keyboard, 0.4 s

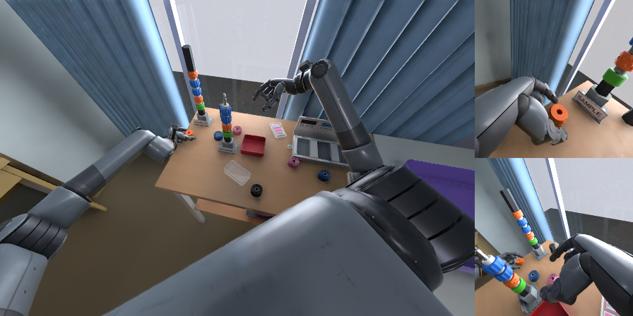R 90 387 516, -69 63 -37, -39 11 91, 33, tips 17 12 123, 27 80 125, 6 44 75, -13 40 66. L -235 562 511, 55 63 55, 76 -11 -64, 33, tips 16 -12 124, 27 -80 125, 6 -44 75, -13 -40 67. Base. Head -27 56. Camera 579, 0 83 56, 100 0 0

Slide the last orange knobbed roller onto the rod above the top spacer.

R> x1 L> x10 thumb 1 -6 0 index 0 7 0
